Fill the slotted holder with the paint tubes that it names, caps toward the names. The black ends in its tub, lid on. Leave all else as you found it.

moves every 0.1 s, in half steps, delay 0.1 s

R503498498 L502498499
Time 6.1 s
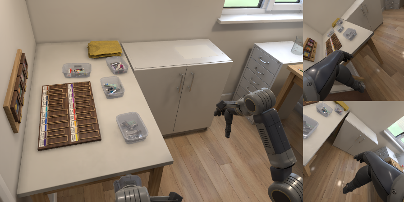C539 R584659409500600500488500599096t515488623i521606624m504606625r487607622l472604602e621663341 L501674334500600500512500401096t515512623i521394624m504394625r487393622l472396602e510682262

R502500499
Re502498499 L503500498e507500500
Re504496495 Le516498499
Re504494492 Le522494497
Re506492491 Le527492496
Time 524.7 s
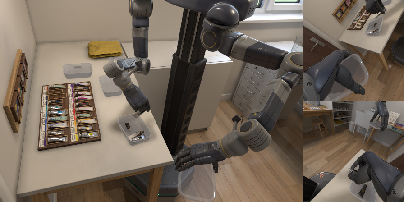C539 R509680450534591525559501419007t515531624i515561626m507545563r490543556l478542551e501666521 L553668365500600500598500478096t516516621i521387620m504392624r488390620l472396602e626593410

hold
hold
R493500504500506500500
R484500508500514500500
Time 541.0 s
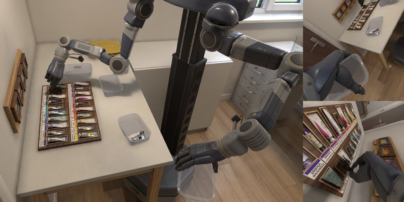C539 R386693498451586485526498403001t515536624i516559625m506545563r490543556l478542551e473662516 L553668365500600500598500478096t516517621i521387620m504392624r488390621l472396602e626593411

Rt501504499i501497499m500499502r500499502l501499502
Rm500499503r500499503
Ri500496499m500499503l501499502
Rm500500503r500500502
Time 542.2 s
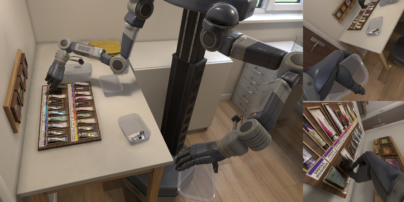C539 R386697497450585483527496404001t515536624i516560626m506544568r490542560l479540554e474662517 L553668365500600500598500478096t516517621i521387620m504392624r488390621l472396602e626593411

R501506502
Rt500503499i501496499l500500501
Rt500501500i500499500l500500501
Rt500499500i500501500l500500499
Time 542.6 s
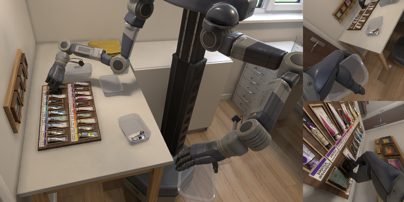C539 R386698497450585483527496404001t515536624i516560626m506544568r490542560l479540554e474662517 L553668365500600500598500478096t516517621i521387620m504392624r488390621l472396602e626593411

Rt500498500i499502500l500500499
Rt500496500i499503500
Rt501495500i500504500
Rt501494500i500503500m500500502r500500502l501499502
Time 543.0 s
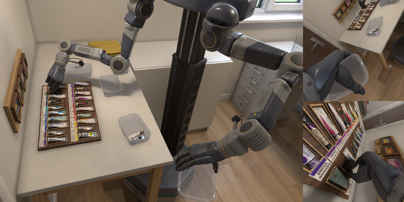C539 R386698497450585483527496404004t514534624i515562626m506544568r490542560l478540554e474662517 L553668365500600500598500478096t516517621i521387620m504392624r488390621l472396602e626593411

Rl501498503
Rm500501503
Rt500499500m500500502r500500502l500499502
Rm500500502r500500502l500500502
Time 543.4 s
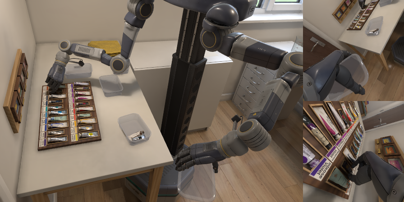C539 R386698497450585483527496404011t515529624i515565626m506544571r490541563l479538557e474662517 L553668365500600500598500478096t516517621i521387620m504392624r488390621l472396602e626593411

Rm500500502r500500502
Rm500500502r500500502
Rm500500502r500499501l500500501
Rr500499501
Rt500498500i500502499r500499501
R505496504503498501500l500501501
R511494505507496503500i500502500
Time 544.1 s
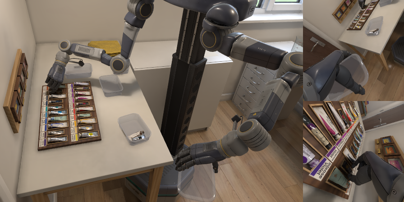C539 R386698497450585483527496404013t515527624i515566625m506544574r490540566l478538559e474662517 L553668365500600500598500478096t516517621i521387620m504392624r488390621l472396602e626593411

R519494507506496501500
R524496508
R527502508
R526506509
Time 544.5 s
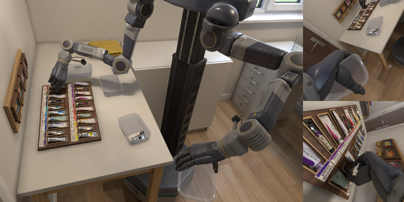C539 R390697499450585485529500404015t515526624i515567625m506544574r490540566l478539560e477663518 L553668365500600500598500478096t516517621i521387620m504392624r488390621l472396602e626593411

R517508508
R508508504
R501506504
R499502506500500500500
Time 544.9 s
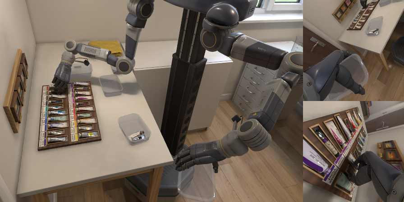C539 R393699500450585484529500404014t515527624i515567625m506544574r490540566l478539560e481665520 L553668365500600500598500478096t516517621i521387620m504392624r488390621l472396602e626593410

R497502507
R498500508
R498500508t500497501
R497500509
